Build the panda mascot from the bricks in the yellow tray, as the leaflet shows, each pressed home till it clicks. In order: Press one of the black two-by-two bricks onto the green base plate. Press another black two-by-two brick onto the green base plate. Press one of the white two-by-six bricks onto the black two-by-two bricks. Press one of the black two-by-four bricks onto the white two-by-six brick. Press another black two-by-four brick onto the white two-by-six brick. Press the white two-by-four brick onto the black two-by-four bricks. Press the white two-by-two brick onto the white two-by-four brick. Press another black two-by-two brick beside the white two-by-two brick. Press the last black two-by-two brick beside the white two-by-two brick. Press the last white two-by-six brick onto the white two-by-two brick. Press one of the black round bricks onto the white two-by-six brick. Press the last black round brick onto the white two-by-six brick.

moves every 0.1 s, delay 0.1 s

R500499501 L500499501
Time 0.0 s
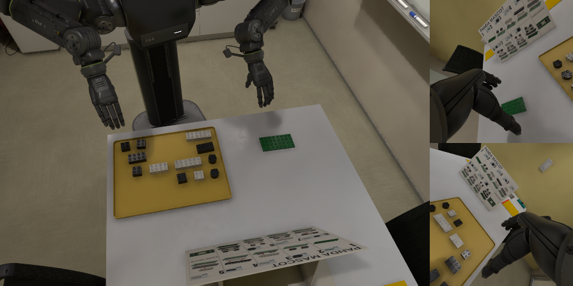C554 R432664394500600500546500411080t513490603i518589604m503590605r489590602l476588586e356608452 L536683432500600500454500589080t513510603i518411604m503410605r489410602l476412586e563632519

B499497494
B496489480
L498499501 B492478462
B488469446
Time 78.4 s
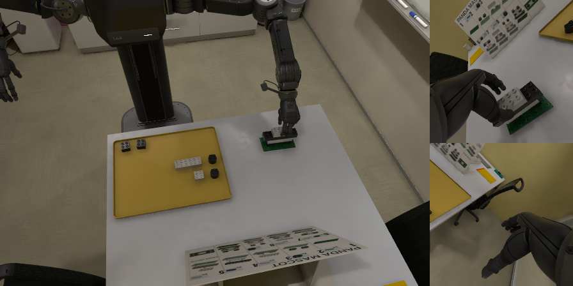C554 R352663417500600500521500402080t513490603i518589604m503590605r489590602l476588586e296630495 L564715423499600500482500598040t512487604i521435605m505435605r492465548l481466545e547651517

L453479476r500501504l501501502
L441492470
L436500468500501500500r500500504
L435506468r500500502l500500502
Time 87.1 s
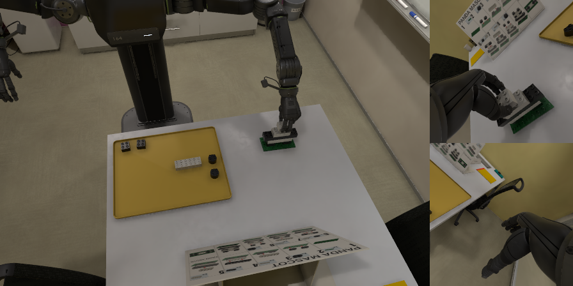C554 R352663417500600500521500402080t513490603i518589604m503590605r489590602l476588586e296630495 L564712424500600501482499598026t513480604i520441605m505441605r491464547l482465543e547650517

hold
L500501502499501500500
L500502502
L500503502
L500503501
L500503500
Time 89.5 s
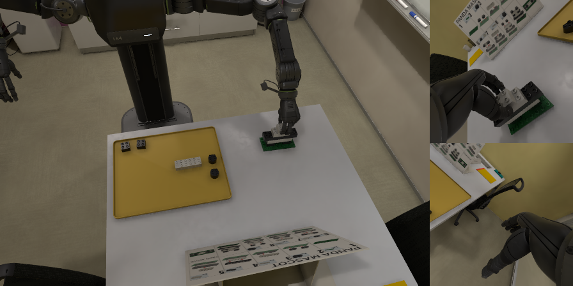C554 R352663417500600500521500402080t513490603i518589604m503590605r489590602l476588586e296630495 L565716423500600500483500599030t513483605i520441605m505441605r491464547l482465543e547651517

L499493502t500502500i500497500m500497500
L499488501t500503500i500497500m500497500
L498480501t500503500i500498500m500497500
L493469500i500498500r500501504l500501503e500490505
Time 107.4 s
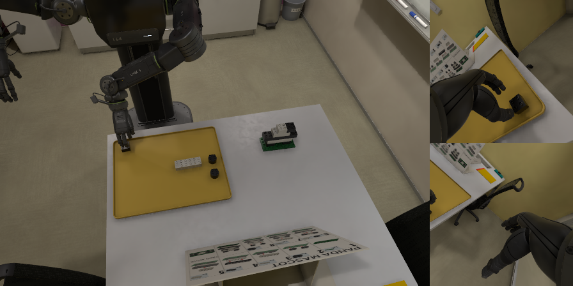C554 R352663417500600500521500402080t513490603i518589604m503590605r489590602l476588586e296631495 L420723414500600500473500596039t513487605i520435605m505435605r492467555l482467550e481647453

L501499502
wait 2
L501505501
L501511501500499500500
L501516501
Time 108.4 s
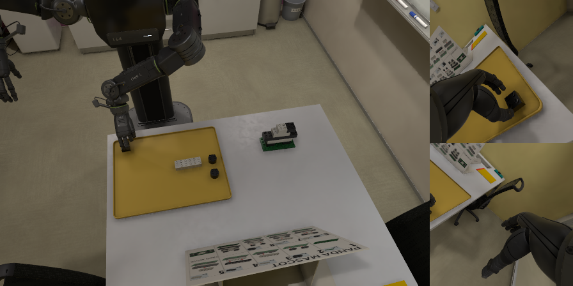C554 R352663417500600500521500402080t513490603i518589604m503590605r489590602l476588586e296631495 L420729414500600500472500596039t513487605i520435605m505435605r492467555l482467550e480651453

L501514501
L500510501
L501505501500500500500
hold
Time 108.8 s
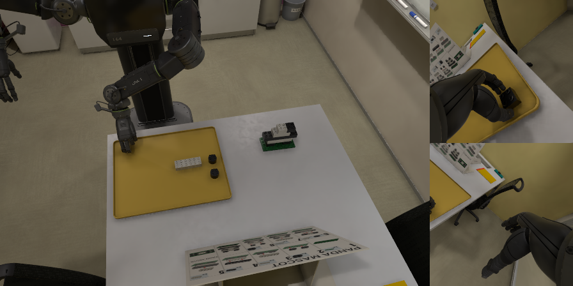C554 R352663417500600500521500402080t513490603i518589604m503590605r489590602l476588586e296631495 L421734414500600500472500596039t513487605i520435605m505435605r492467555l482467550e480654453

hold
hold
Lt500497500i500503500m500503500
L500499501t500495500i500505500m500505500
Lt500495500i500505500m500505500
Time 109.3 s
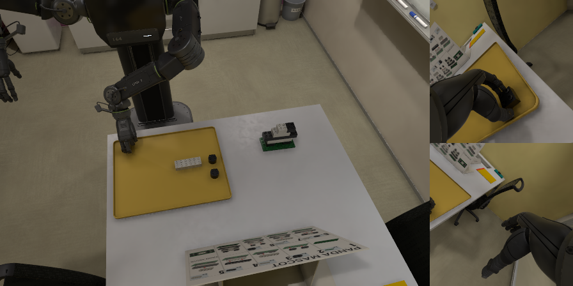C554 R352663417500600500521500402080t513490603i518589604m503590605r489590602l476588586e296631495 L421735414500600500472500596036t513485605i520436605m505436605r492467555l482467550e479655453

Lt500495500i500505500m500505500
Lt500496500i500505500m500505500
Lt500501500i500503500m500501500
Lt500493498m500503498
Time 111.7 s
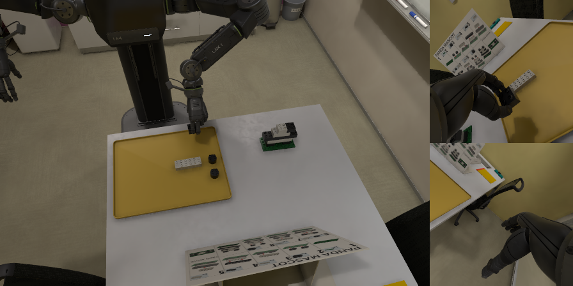C554 R352663417500600500521500402080t513490603i518589604m503590605r489590602l476588586e296631495 L488709418500600500477500597026t513480604i520441605m505441605r492466548l482466543e533636487

L572487504500501499500e527515550
L572487504500501499500
L572488505500501499500
L572489505500502499500
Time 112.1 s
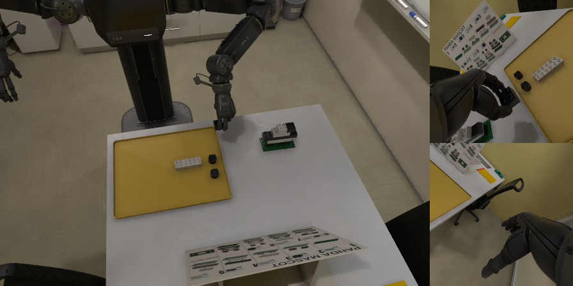C554 R352663417500600500521500402080t513490603i518589604m503590605r489590602l476588586e296631495 L511705419500600500479500598026t513480604i520441605m505441605r492466548l482466543e543641504

L572491505
L572493505
L572496505500501500500
L570500505500501500500e503505513
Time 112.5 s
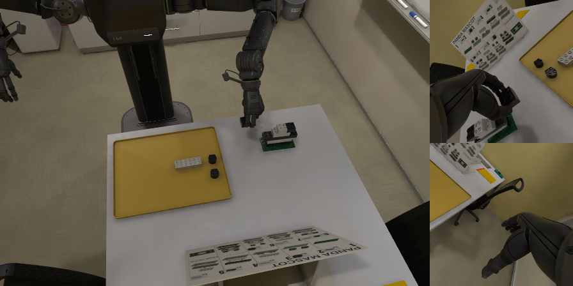C554 R352663417500600500521500402080t513490603i518589604m503590605r489590602l476588586e296631495 L534702421500600501480499598026t513480604i520441605m505441605r492466548l482466543e547645515

L563505504500502499500e501502505
L552509503
L535514502
L519516502
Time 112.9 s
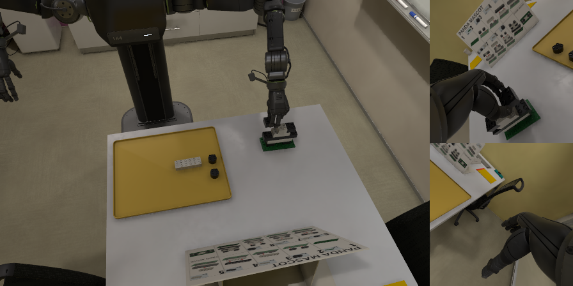C554 R352663417500600500521500402080t513490603i518589604m503590605r489590602l476588586e296631494 L554704422500600501482499598026t513480604i520441605m505441605r492466548l482466543e547646518

L508513502
hold
hold
hold
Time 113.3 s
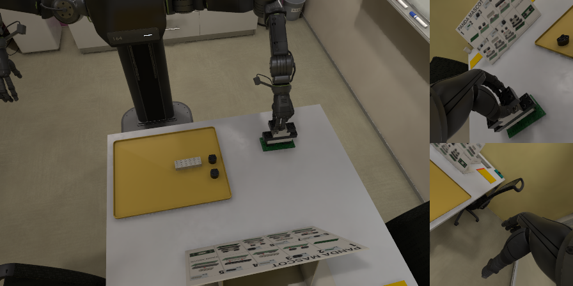C554 R352663417500600500521500402080t513490603i518589604m503590605r489590602l476588586e296631494 L558708422500600501482499598026t513480604i520441605m505441605r492466548l482466543e547647518

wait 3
L498499500
Lt500483495i499510497m501509497r500499499l500499500
hold
hold
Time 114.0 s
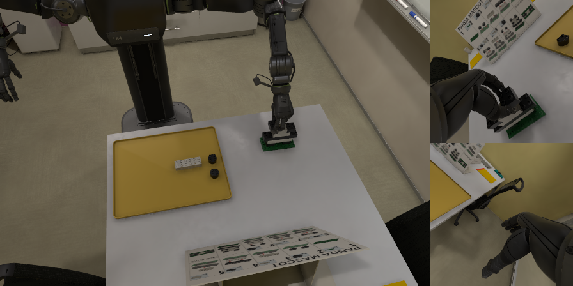C554 R352663417500600500521500402080t513490603i518589604m503590605r489590602l476588586e296631494 L557708422500600501482499598026t512480604i520441605m506441605r492465547l482466543e547647517

hold
L500503502500499501500
L500506502500499502500t503482496m499509498r500499500
L501509502
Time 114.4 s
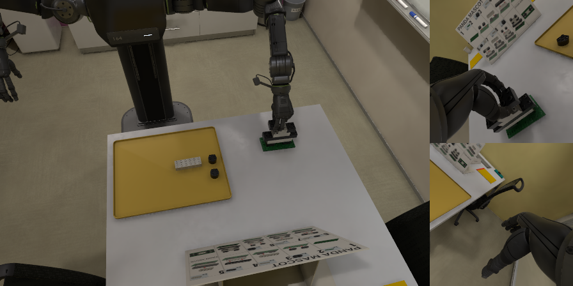C554 R352663417500600500521500402080t513490603i518589604m503590605r489590602l476588586e296631494 L557709422500600501482499598026t511481604i520442605m506441605r492465547l482465543e547647517

L501509501499499501500
L502508501
L503506501
L502505501
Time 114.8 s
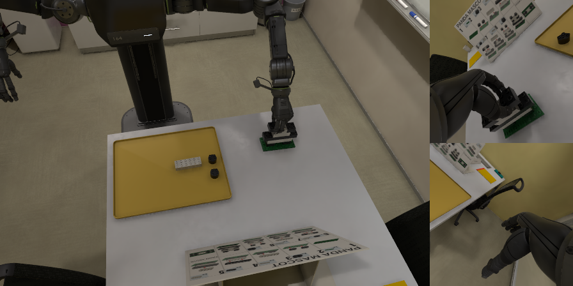C554 R352663417500600500521500402080t513490603i518589604m503590605r489590602l476588586e296631494 L558712422499600500481499598026t512481604i520442605m506442605r492464547l482465543e547648517

L501504501t503481495
L500504501
L500503501
L500503501
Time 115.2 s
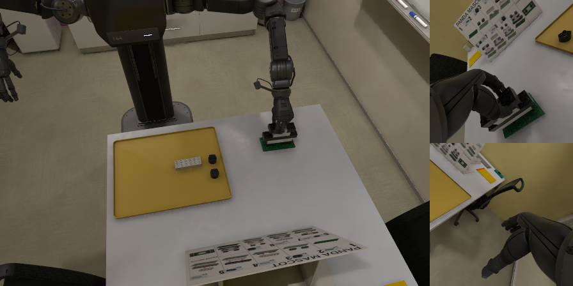C554 R352663417500600500521500402080t513490603i518589604m503590605r489590602l476588586e296631494 L558713422499600500481500598026t512481604i520442605m506442605r492464547l482465543e547649517

L500503501
L500505501500500502500
L500506501500500504500
L501508501499500505500
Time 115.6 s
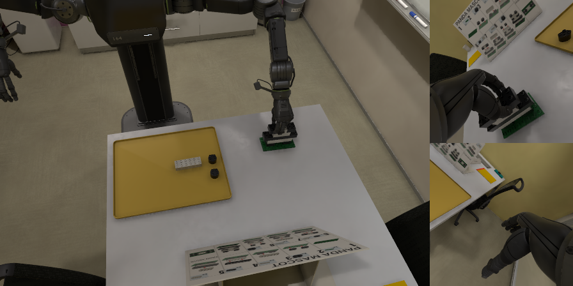C554 R352663417500600500521500402080t513490603i518589604m503590605r489590602l476588586e296631494 L558714422498600500481500598026t513481604i520442605m506442605r492464547l482465543e547649516

L502510501499500505500
hold
hold
hold
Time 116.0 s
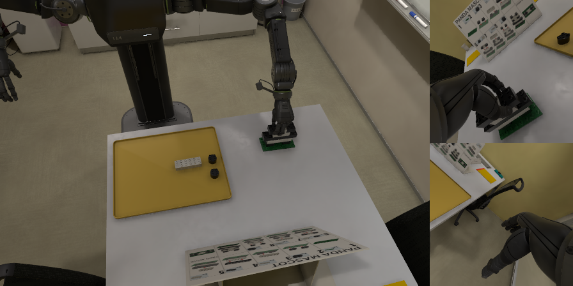C554 R352663417500600500521500402080t513490603i518589604m503590605r489590602l476588586e296631494 L558715422493600499481500598026t513481604i520442605m506442605r492464547l482465543e547650516

hold
L501503501t502486497i499506499m499506498
L501501501t501495499i500502499m500502499
L501500501t500501500i500499500m500499500
L501498501t500501500i500499500m500499500
L500497502t500501500i500498500m500498500
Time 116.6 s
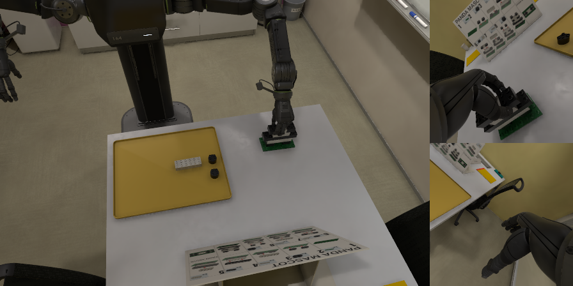C554 R352663417500600500521500402080t513490603i518589604m503590605r489590602l476588586e296631494 L558715422493600499481499598028t513482604i520441605m506441605r492464547l482465543e547650516

L500494502t500502500i500497500m500497500
L499488501t500504500i500495500m500494500r500501501l500500501
L498480501m500496500r500501504l500501503
L493468499t500502500r500501503
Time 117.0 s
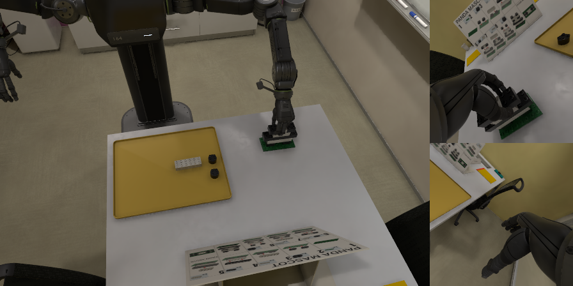C554 R352663417500600500521500402080t513490603i518589604m503590605r489590602l476588586e296631494 L558714422493600499481499598034t513485605i520438605m506438605r492464547l482465543e547650517

L485462496r500501506l501501504
L467467490l500500503e498486495
L450480485501500499500
L437493481501499498500r500500502l500500501
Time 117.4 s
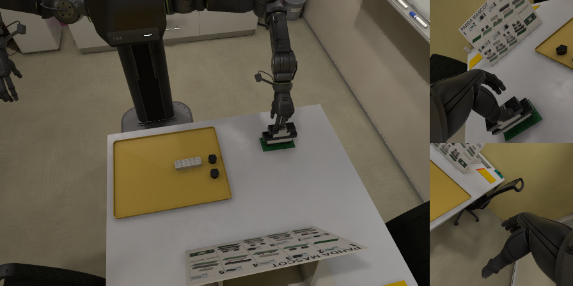C554 R352663417500600500521500402080t513490603i518589604m503590605r489590602l476588586e296631494 L554704421493600499481500598039t513487605i520435605m506435605r492466554l482466548e547647518

L432501479l501501502
L430507479500499498500
L431513479e487493461
L432518479e483493456
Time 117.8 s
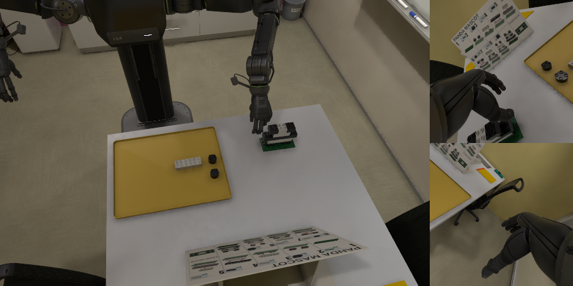C554 R352663417500600500521500402080t513490603i518589604m503590605r489590602l476588586e296631494 L534703414495600500479499598039t513487605i520435605m506435605r492466555l482467550e545644510

L433522480500500499500m499500500
L433524480
L434525481500499498500
L434526481e469508450
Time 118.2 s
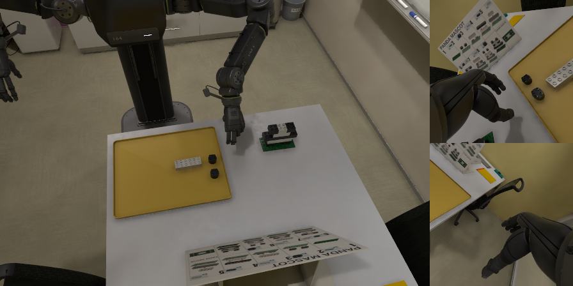C554 R352663417500600500521500402080t513490603i518589604m503590605r489590602l476588586e296631494 L512709407497600500479499598039t513487605i520435605m505435605r492466556l483467550e539642495

L435526481e465511450
L440525482499500499500e464510455
Re501497500 L446522484499500499500
L458517488
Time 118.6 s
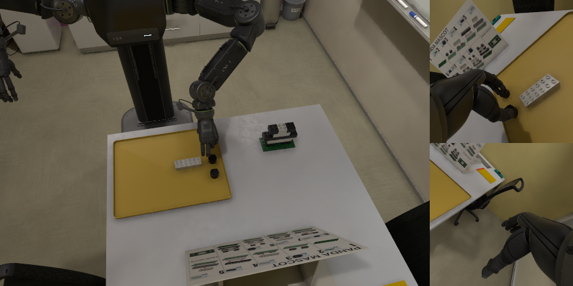C554 R352663417500600500521500402080t513490603i518589604m503590605r489590602l476588586e296631495 L492718400499600501478499598039t513487605i520435605m505435605r492466556l483467550e529645479

L470512492
L483507496
L492503498500500500500
hold
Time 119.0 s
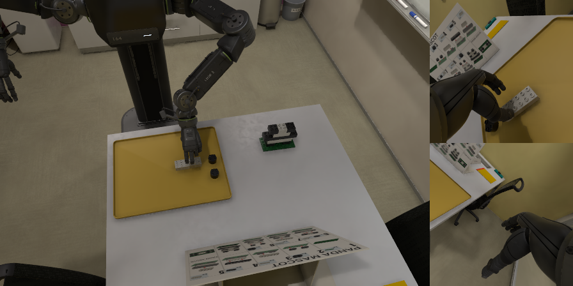C554 R352663417500600500521500402080t513490603i518589604m503590605r489590602l476588586e296630495 L480723396500600500478500598039t513487605i520435605m505435605r492466556l483467550e521647471

hold
hold
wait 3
L502500502
hold
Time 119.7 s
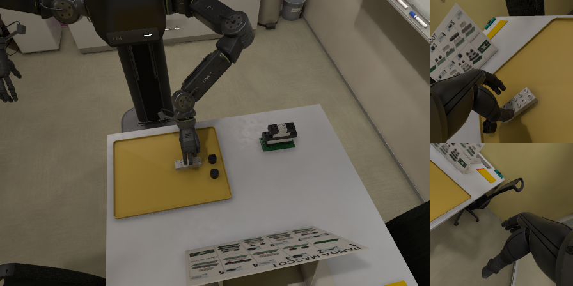C554 R352663417500600500521500402080t513490603i518589604m503590605r489590602l476588586e296630495 L479723396500600500478500598039t513487605i520435605m505435605r492466556l483467550e521648470

hold
hold
hold
L501505501
L500511501
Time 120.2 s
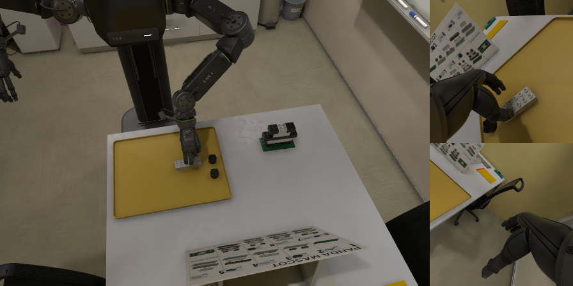C554 R352663417500600500521500402080t513490603i518589604m503590605r489590602l476588586e296630495 L480723396500600500478500598039t513487605i520435605m505435605r492466556l483467550e521648471

L500516501
L500518501
L500518501
L501517501
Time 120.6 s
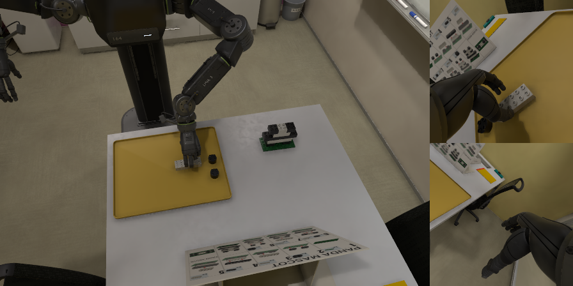C554 R352663417500600500521500402080t513490603i518589604m503590605r489590602l476588586e296630495 L479729396500600501478499598039t513487605i520435605m505435605r492466556l483467550e520650470

L501516501499499500500
L501514501
L500510501
hold
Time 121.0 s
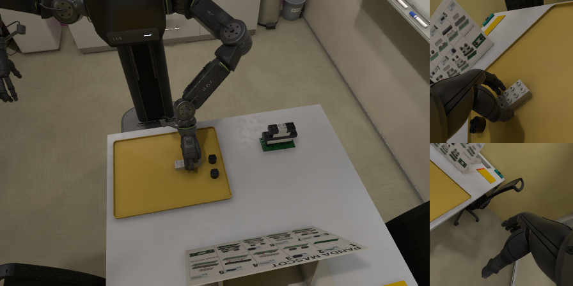C554 R352663417500600500521500402080t513490603i518589604m503590605r489590602l476588586e296630495 L480734396500600500478500597039t513487605i520435605m505435605r492466556l483467550e520654469

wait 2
L501499501
hold
Lt500495500i500504501m500505500
hold
Lt500495500i500504500m500505500
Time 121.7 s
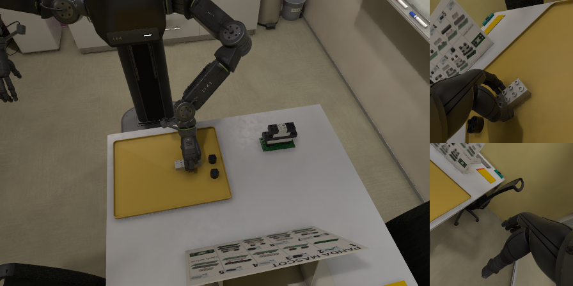C554 R352663417500600500521500402080t513490603i518589604m503590605r489590602l476588586e296630495 L480735396500600500477500597037t513486605i520436605m505436605r492466556l483467550e519655469

Lt500495500i500506500m500505500
Li500506500m500505500
Lt500499500i500501500m500501500
Lt500493499i499502499m500502499r500500499
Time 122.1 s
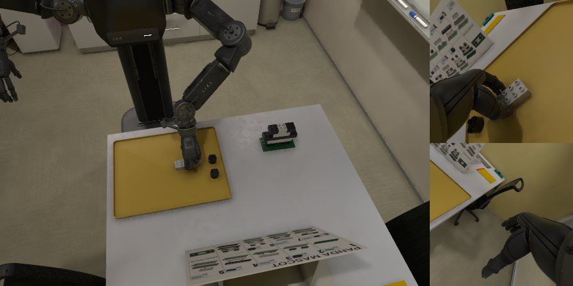C554 R352663417500600500521500402080t513490603i518589604m503590605r489590602l476588586e296630495 L480735396500600500477500597029t513483605i521441606m505441606r492466556l483467550e519655469

Lt501487497i499504498m500504498r500500497l500500498
Lt501483496i499507498m500507497
Lt501485496
L500495501t501485496i499508498m500508497r500500498l501500498
L500487501r500500498
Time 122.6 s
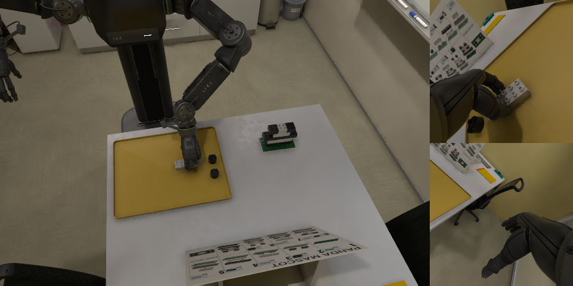C554 R352663417500600500521500402080t513490603i518589604m503590605r489590602l476588586e296630495 L480735396500600500477500597027t513481604i520441605m505441605r492466553l482467548e519655469

L503475502r500500498l501500498e504484503
L507462503e509477508
L520457507500501500500m500508498r500500498l500500498e517474516
L537460512e526477526
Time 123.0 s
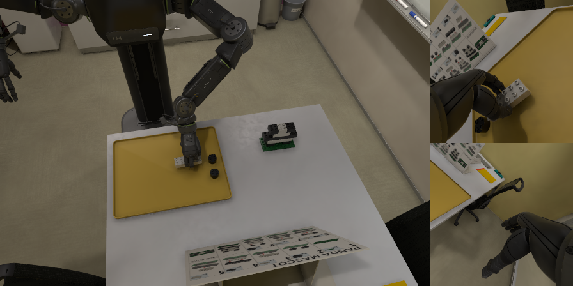C554 R352663417500600500521500402080t513490603i518589604m503590605r489590602l476588586e296630495 L480728396500600500477500597027t513481604i520441605m505441605r492466551l483467546e521651470

L553466517e533480536
L562471520501501500500r499499498l500499499e535484542
L565474522e534488546
L566475522e531491547
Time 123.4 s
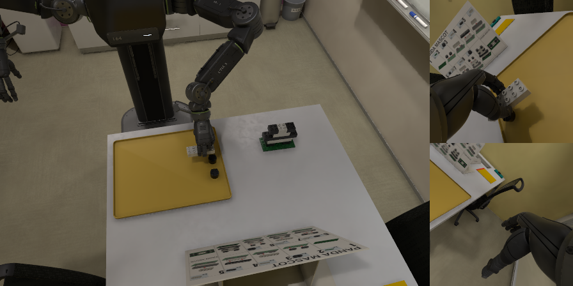C554 R352663417500600500521500402080t513490603i518589604m503590605r489590602l476588586e296630495 L494716400500600499478500598027t513481604i520441605m506441605r492466549l483467545e530644481

L566476522500501500500e528494548
L566476522r500499499l500499499e524496546
L566477522e520499543
L566478522501501500500e517501542
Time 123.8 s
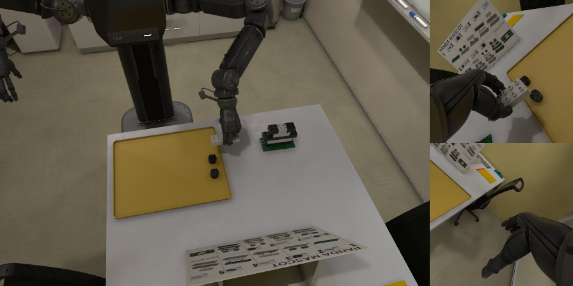C554 R352663417500600500521500402080t513490603i518589604m503590605r489590602l476588586e296630495 L515709407500600500480500598027t513481604i520441605m506441605r492466548l482466544e540642497

L567481522e514504539
L568485522e511506534
L569490523500501499500e509508530
L569494523500501499500
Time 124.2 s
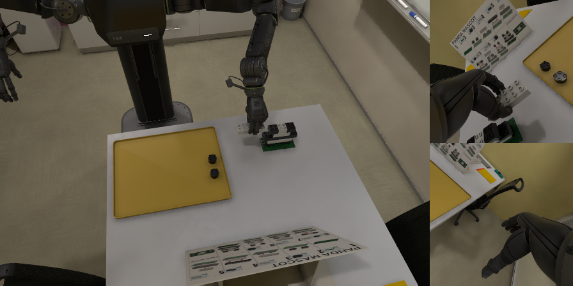C554 R352663417500600500521500402080t513490603i518589604m503590605r489590602l476588586e296630495 L537702415499600500480499598027t513481604i520441605m506441605r492465547l482465543e545643510

L564501522
L555506519500501499500
L541512514
L526516509
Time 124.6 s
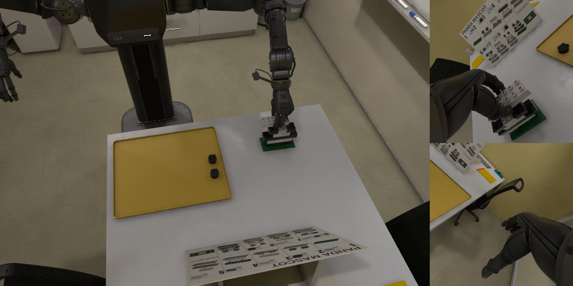C554 R352663417500600500521500402080t513490603i518589604m503590605r489590602l476588586e296630495 L558702421499600500482499598027t513481604i520441605m506441605r492465547l482465543e547646518

L513515504
L504510502
hold
hold
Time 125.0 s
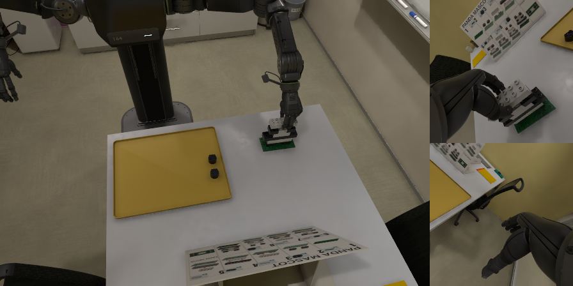C554 R352663417500600500521500402080t513490603i518589604m503590605r489590602l476588586e296630495 L564707424500600501482499598027t513481604i520441605m506441605r492465547l482465543e547648518

hold
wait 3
L498499500
hold
hold
